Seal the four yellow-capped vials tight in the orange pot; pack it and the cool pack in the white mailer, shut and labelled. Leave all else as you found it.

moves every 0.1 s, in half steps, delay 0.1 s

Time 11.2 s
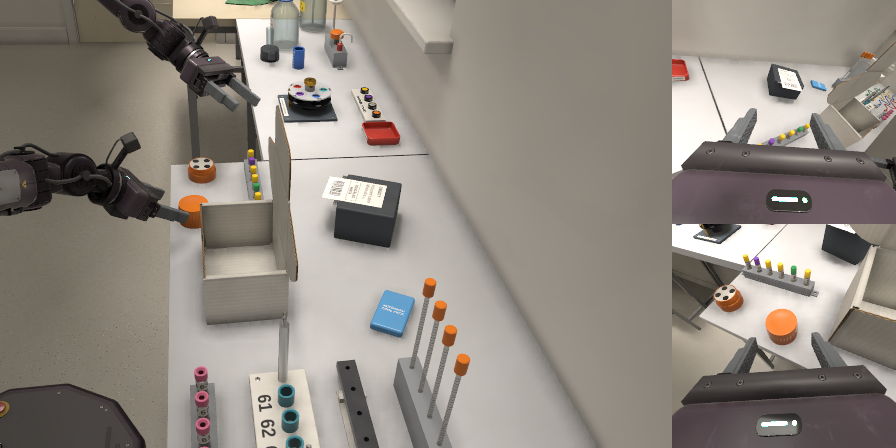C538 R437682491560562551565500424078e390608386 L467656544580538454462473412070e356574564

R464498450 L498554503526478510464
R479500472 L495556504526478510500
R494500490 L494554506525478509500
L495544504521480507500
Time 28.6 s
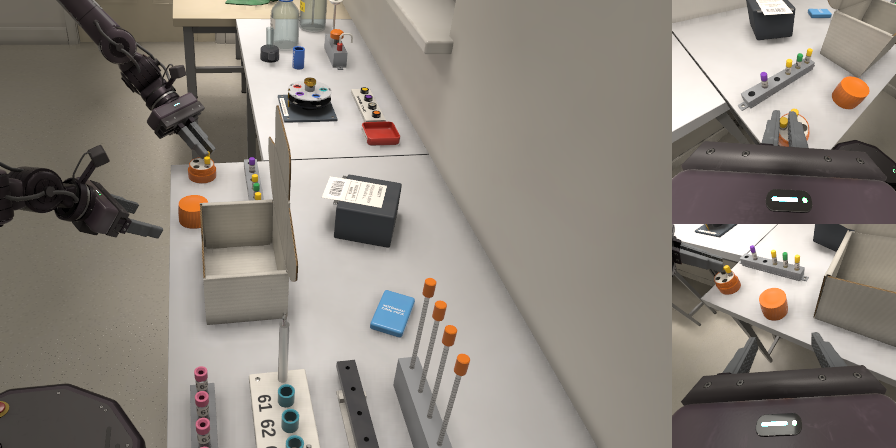C538 R429681480560562551565500424078e388607376 L448683541569556453444500417011e357579560

L498502496502498504510
L498500496502498504508
hold
hold
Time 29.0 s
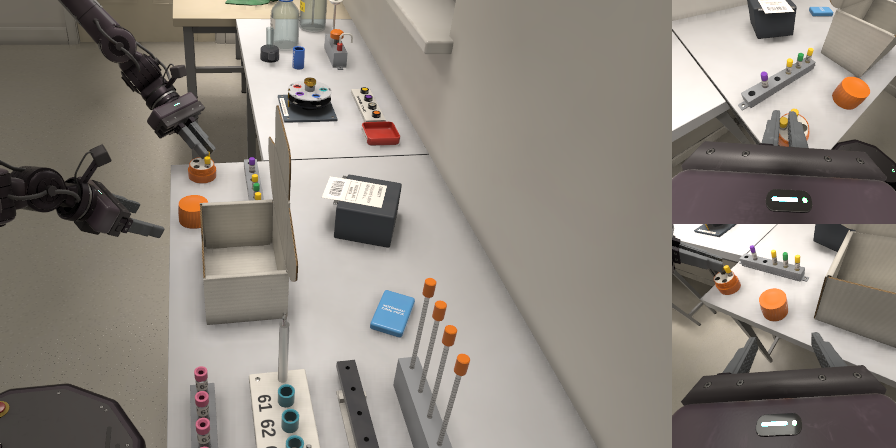C538 R430681481560562551565500424078e388608376 L448683541568557454444500417015e357578561

hold
hold
hold
hold
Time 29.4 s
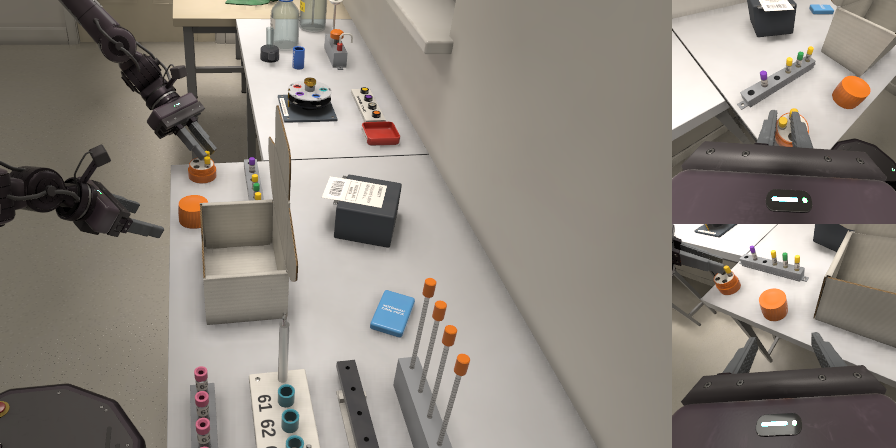C538 R430681481560562551565500424078e388607376 L447683541568558455444500417019e357578561

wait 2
L492478502
L491460504500498500500
L511468488500488500500
L538484466500476500500
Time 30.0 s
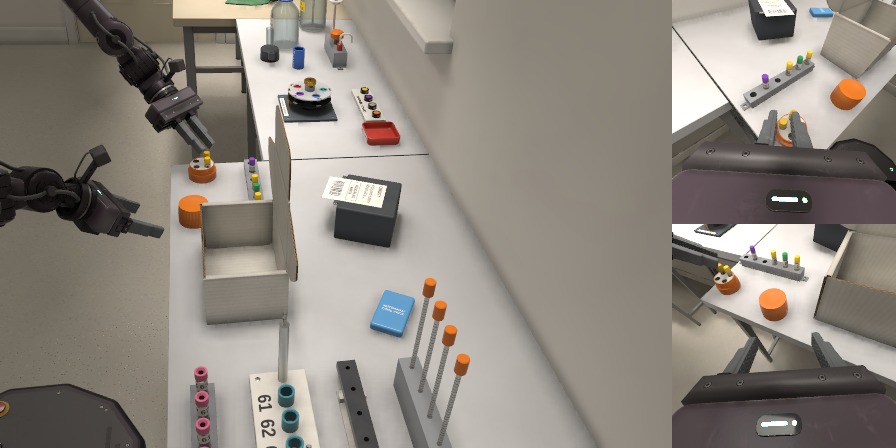C538 R430681481560562551565500424078e388607376 L447679542568558455445500417019e355574563

L557492452501468498500
L566496445500464500500e498548462
L568496445500462500500
L562498448500462500500
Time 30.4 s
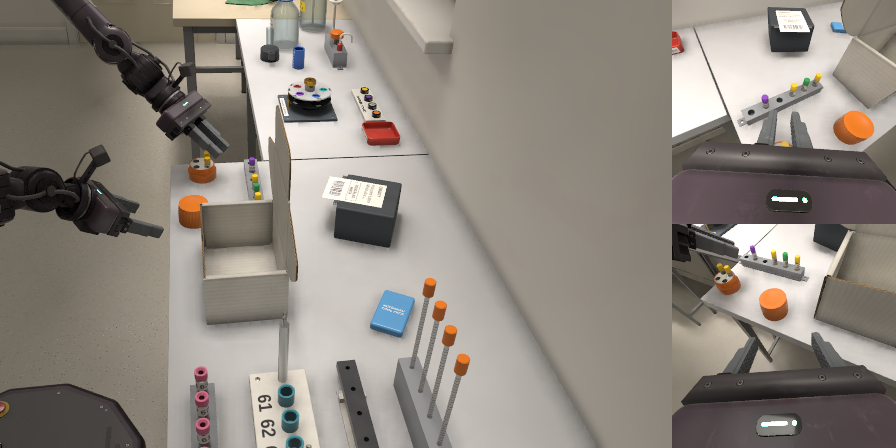C538 R430681481560562551565500424078e388607376 L460677532577558474468500405019e354583556

L553496454500468500500
L541496464500476500500
L521498480501486498500
L504498493
